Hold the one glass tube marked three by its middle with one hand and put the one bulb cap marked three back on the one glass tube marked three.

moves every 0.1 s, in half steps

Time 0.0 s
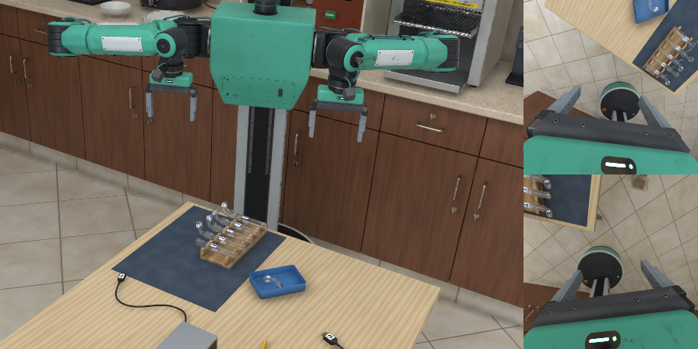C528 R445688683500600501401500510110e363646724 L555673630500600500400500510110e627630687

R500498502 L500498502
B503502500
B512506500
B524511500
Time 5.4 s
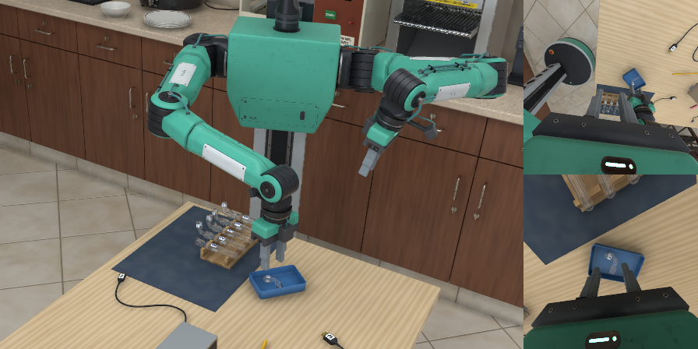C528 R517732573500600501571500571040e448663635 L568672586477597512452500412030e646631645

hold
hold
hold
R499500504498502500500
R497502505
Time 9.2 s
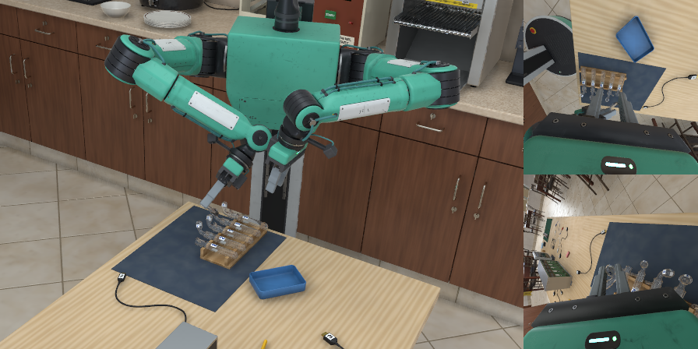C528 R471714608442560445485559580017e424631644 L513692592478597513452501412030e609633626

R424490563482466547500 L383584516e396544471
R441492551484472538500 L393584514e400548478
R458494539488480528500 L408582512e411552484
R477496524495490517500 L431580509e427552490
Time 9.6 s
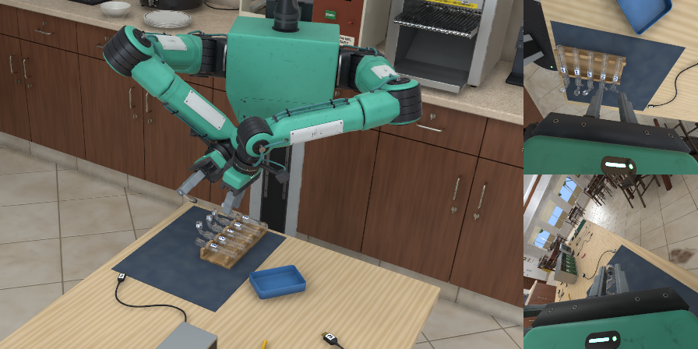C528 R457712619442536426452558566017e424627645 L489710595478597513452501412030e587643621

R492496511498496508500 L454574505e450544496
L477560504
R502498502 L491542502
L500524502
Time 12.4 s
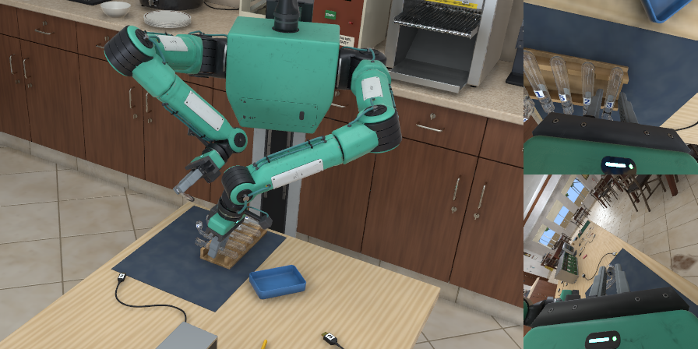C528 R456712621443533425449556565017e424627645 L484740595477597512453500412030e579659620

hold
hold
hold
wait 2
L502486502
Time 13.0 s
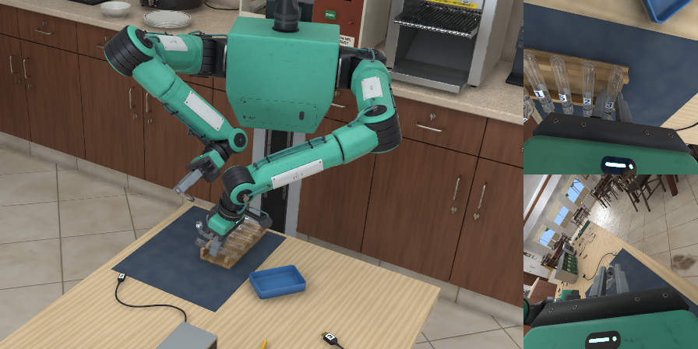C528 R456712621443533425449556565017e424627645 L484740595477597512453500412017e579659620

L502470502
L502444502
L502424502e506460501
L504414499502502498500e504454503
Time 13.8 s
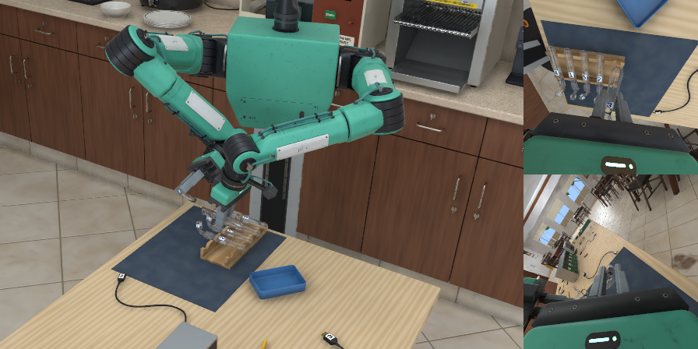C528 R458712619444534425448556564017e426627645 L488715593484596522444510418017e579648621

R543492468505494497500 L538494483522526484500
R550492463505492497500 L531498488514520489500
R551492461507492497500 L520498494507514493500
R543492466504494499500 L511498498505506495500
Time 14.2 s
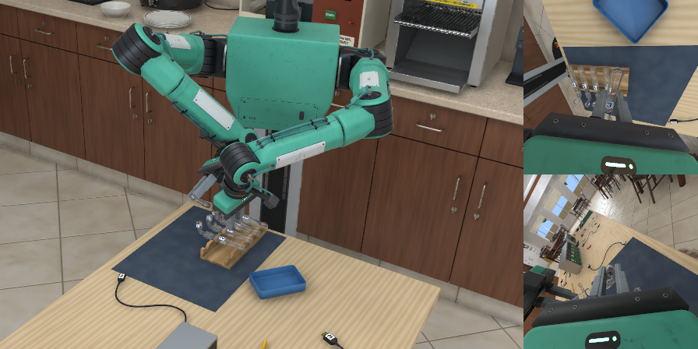C528 R468711610448538424446554564017e430625644 L495715589497594535434525429017e573651621

R534494472502496498500
R522498482
R512498492
R506498499
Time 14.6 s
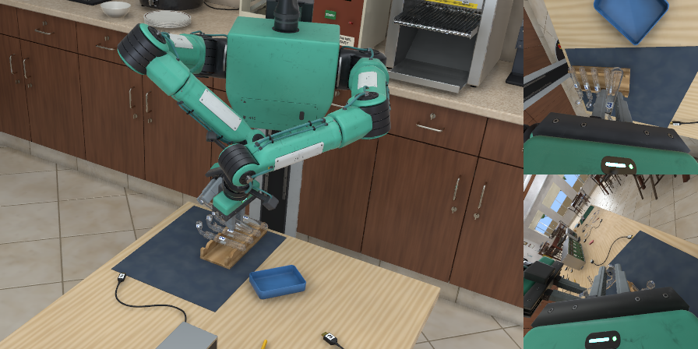C528 R473710606449540423445554564017e433625643 L495715589499593537434527430017e572651621

hold
hold
hold
R500498500500504500500
R500498500500508500500
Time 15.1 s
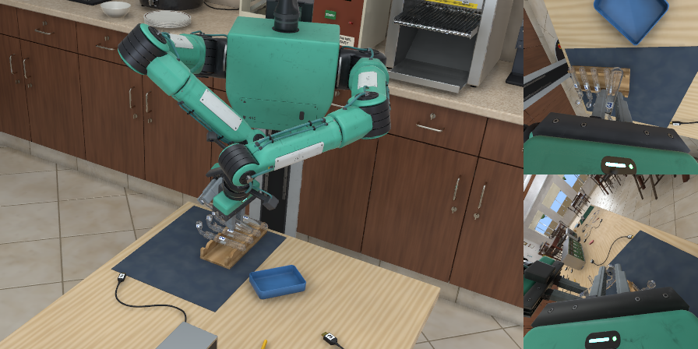C528 R473710605448540424446554565017e433625643 L495715589499593536434527430017e572651621

R500498500498510500500
R498498500498510500500
R498498502500510500500
R500498502500510500500
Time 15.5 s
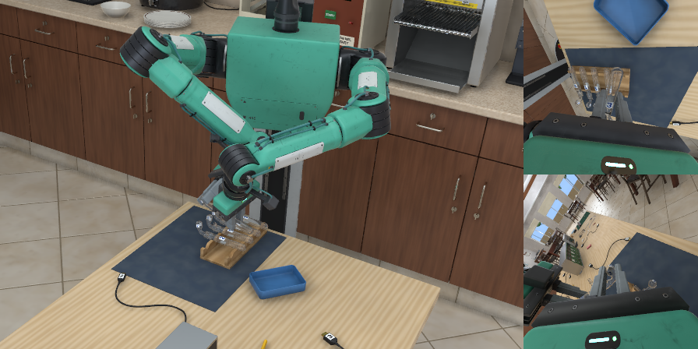C528 R472710605443539428451554568017e435626642 L495715589499593536434527430017e572651621

R502498498
R507498495
R509498494
R509498494
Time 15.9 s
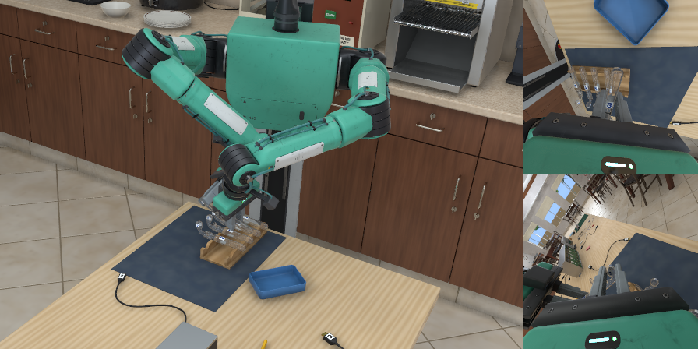C528 R473710604441539429453554569017e436627642 L495715589499593536434527430017e572651621

R509498496
R509498496
R509498494498500500500
R509498494496500497500 L499498504500500502500
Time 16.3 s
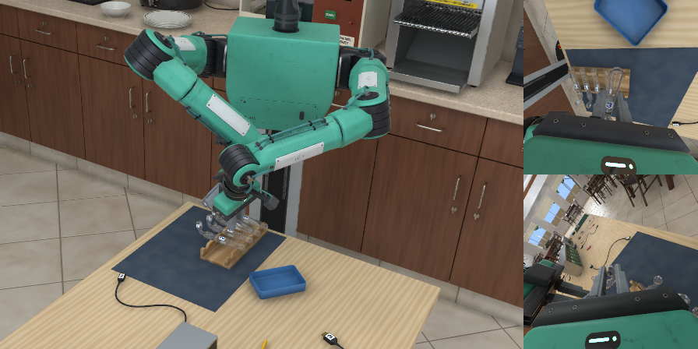C528 R475710602441539429453554569017e438627641 L495715589499593536434527430017e572651621

R509500494
R509500494496498497500
R509498494
R510498492498498498500
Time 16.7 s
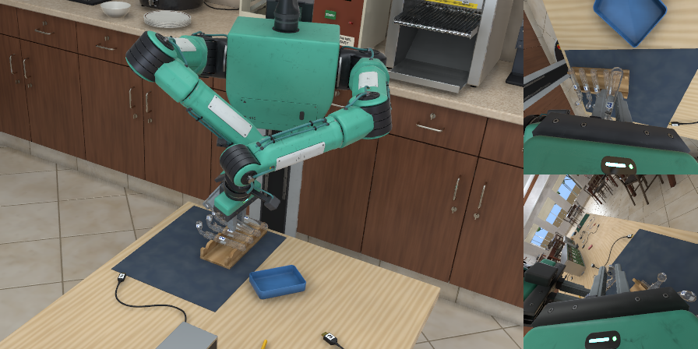C528 R476710601441539429454556569017e438628641 L495715589499593536434526429017e572651621

R512498490
R514498493498500498500
R514498493
R512498492
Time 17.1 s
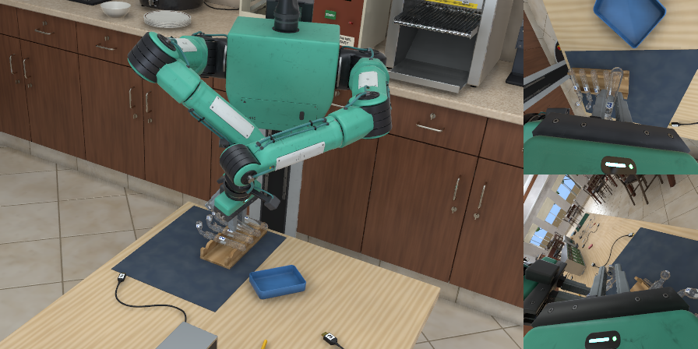C528 R478711600441539429454556569017e440629640 L496715588499594535434526430017e572651621

R509496496
R504496501498498498500
R501496504500498500500
R499496504
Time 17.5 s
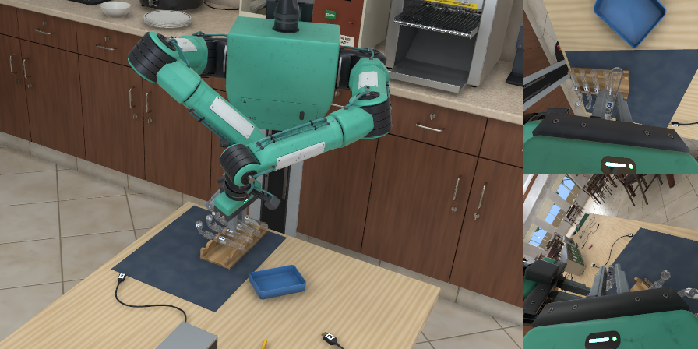C528 R478710600441539430454555569017e439628640 L496715589499593536434526430017e572651621

R499496506500498500500
R497496505
R499496506500500500500
L500498502500500500500
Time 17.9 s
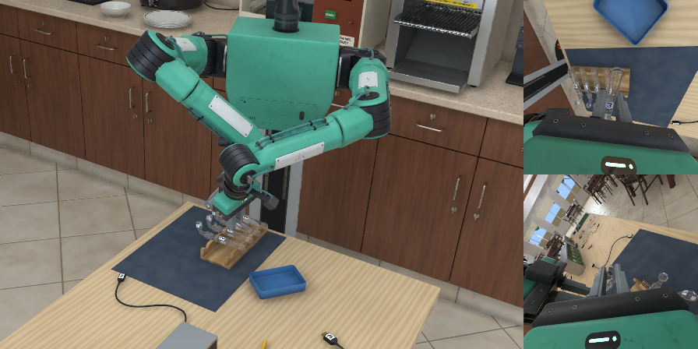C528 R477710601441539429453555569017e439628641 L495715589498593536434526430017e572651621

R502498502
hold
R502498502500500500510 L502498502
hold
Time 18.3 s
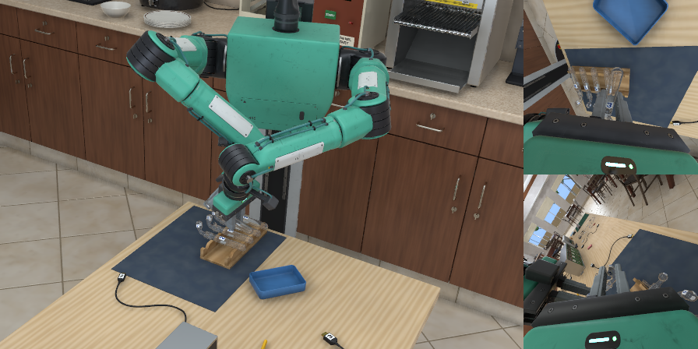C528 R477710601441539430453555570025e439628641 L495715589499593536434526430017e572651621

hold
hold
R501496504
R506492511
R512486521
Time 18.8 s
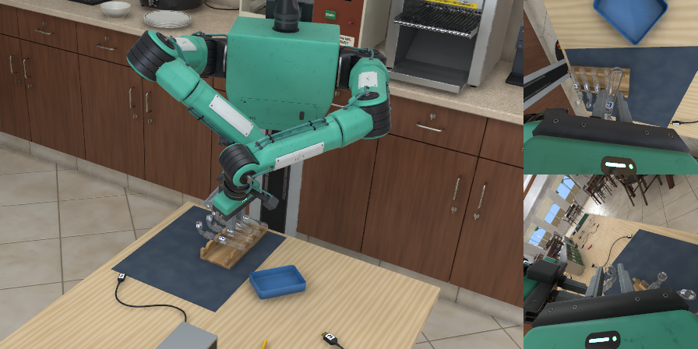C528 R477710601441539430453555570027e439628641 L495715589499593536434526430017e572651621

R518478532 L499498504
R518470542 L495498507495496503500
R500468549e506468509 L477502514486484509500
R478472551e504446519 L461506523476472516500
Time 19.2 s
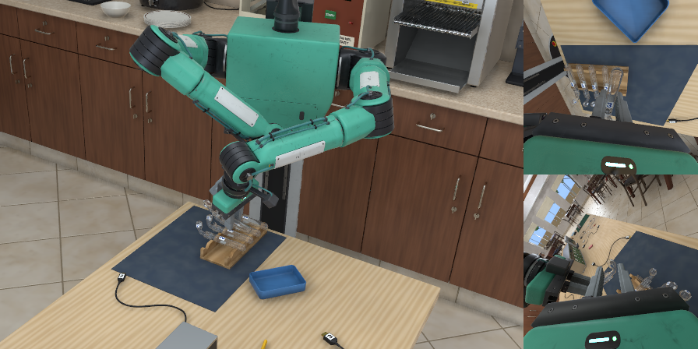C528 R480704610441539429453555569027e441623642 L492715590494595531437521425017e575650621

R458474549500500502500e483452523 L456524526474468519500e535490497
R444478544e458468524 L458544524476470518500
R439482541 L473560515486480511500
R442482537 L491568506
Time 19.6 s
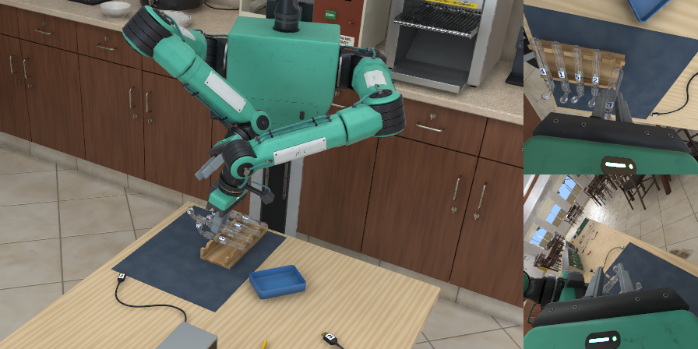C528 R470700618441539429453555569027e434614647 L484723595479597513451502413017e580650621

R455484532 L500566502
R469488524 L502560502500500502500
R485492513 L502544502
R497496505 L502526502e494514501
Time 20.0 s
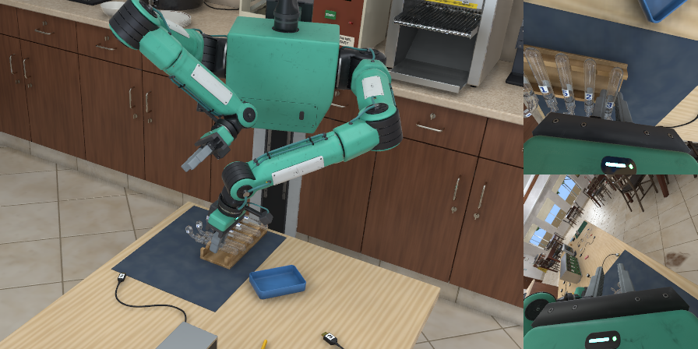C528 R461697625441539429453554569027e427612651 L484738595477597512453500412017e579659620

L502512502
L502504502
L502502502
hold
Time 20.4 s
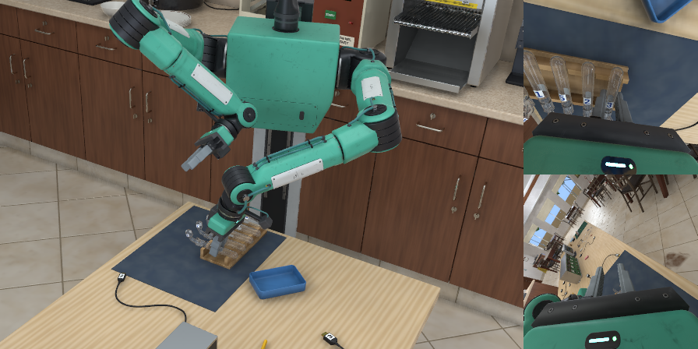C528 R461697625441539429453554569027e427612651 L484740595477597512453500412017e579659620

hold
L502500500500500500511
hold
hold
hold
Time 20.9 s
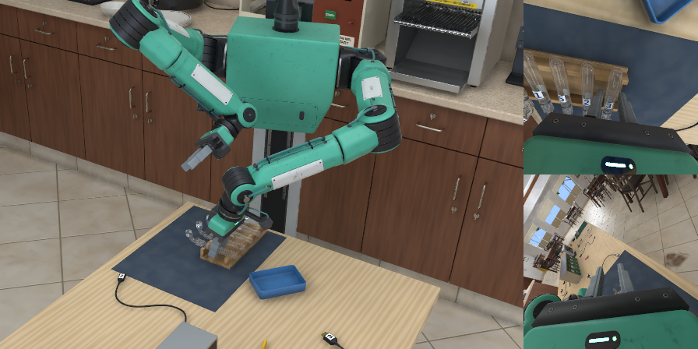C528 R461697624441539429453554570027e427612651 L484740595477597512453500412028e579659620

L502494502
L502488502
L504474501
L506456499
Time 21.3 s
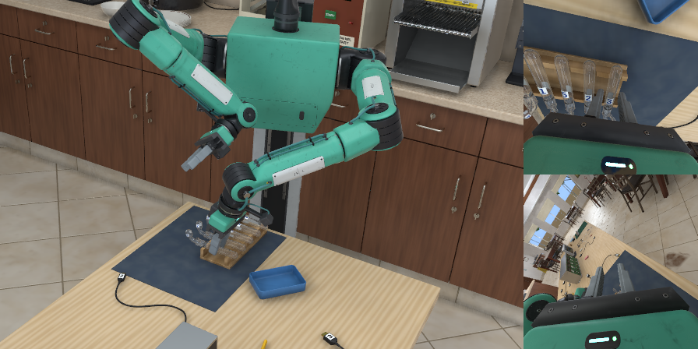C528 R461697625441539429453554569027e427612651 L484736595477597512453500412028e580658620

L508444500
L508438500
L509438498e506466501
L507440497
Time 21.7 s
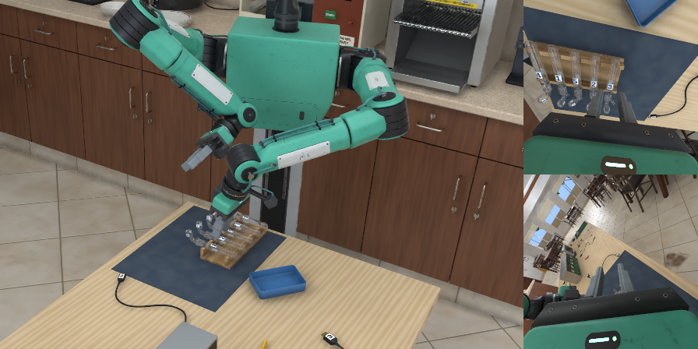C528 R461697625441539429453554569027e427612651 L486725594477597512453500412028e582651620

L506452499
L504470501
L502486500
L502494500
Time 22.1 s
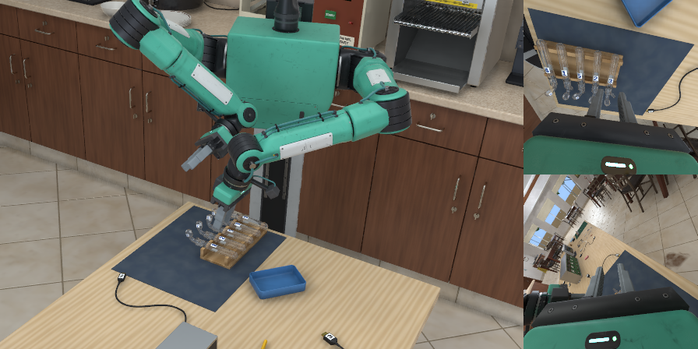C528 R461697625441539429453554569027e427612651 L486718594477597512453500412028e583647621

hold
hold
hold
hold
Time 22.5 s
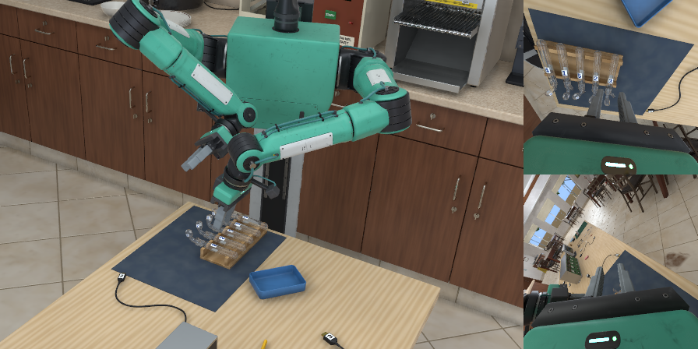C528 R461697625441539429453554569027e427612651 L486718594477597512453500412028e584647621

hold
hold
hold
hold
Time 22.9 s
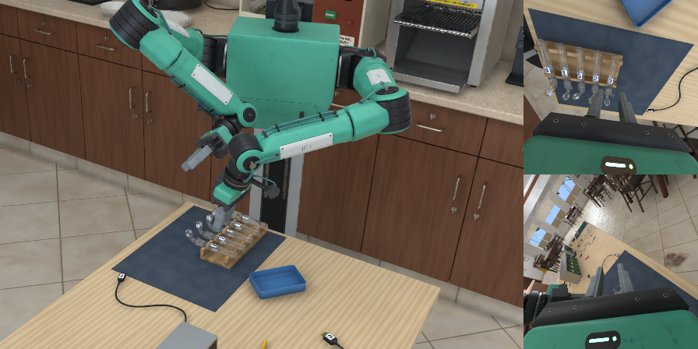C528 R461697625441539429453554569027e427612651 L486718593477597512453500412028e584647621

done
